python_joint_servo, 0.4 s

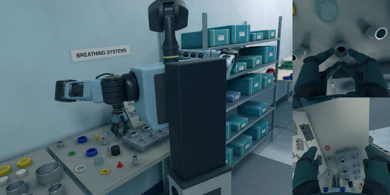R joints 103 61 -89 112 -80 98 45, 434 -242 236, 0 0 -100, -99 -13 0, 112, tips 19 -66 131, 19 66 131, -19 66 131, -19 -66 131. L joints 88 42 -109 108 -98 71 -12, 430 144 30, 0 0 -100, 18 -98 0, 28, tips 19 22 131, 19 -23 131, -19 -6 130, -19 5 130. Torso joints 725. Base. Camera -654 401 525, 90 -36 -25, -39 -92 -9
right.servo_j([1.792, 1.063, -1.561, 1.960, -1.395, 1.716, 0.782])
right.gripper.move(0.112)
right.move_thumb(0.019, -0.066, 0.131)
right.move_index(0.019, 0.066, 0.131)
right.move_middle(-0.019, 0.066, 0.131)
right.move_ring(-0.019, -0.066, 0.131)
left.servo_j([1.534, 0.726, -1.909, 1.876, -1.712, 1.235, -0.206])
left.gripper.move(0.028)
left.move_thumb(0.019, 0.022, 0.131)
left.move_index(0.019, -0.023, 0.131)
left.move_middle(-0.019, -0.006, 0.130)
left.move_ring(-0.019, 0.005, 0.130)
torso.move(0.725)
base.move(0.000, 0.000, 0.000)

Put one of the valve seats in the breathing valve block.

right.servo_j([1.787, 1.067, -1.566, 1.966, -1.401, 1.707, 0.782])
left.servo_j([1.604, 0.757, -1.873, 1.976, -1.661, 1.305, -0.244])
left.gripper.move(0.014)
left.move_thumb(0.019, 0.013, 0.128)
left.move_index(0.019, -0.008, 0.126)
left.move_middle(-0.019, 0.005, 0.125)
left.move_ring(-0.019, -0.005, 0.125)
torso.move(0.729)
